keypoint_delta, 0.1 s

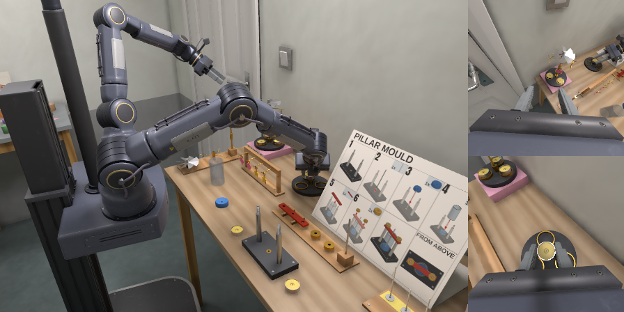R 237 640 1119, 8 77 64, 99 0 -12, 36. L -77 391 1522, 74 66 -10, -14 0 -99, 50. Camera 699, -3 45 89, 100 6 0

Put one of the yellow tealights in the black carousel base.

R501501508505500499496500500 L500500500
